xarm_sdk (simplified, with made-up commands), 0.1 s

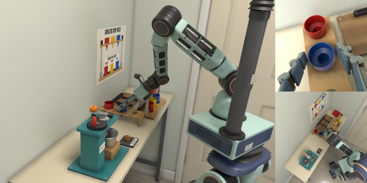R 548 179 82, 58 40 -71, 57 -82 0, 66. Camera -479 879 621, 74 -57 -34, -59 -81 7
arm.set_servo_cartesian([547.6, 179.4, 82.3, -180.0, -44.8, 34.6])
arm.set_gripper_position(404)

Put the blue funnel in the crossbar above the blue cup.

arm.set_servo_cartesian([547.4, 180.4, 82.3, -180.0, -44.8, 34.6])
arm.set_gripper_position(312)
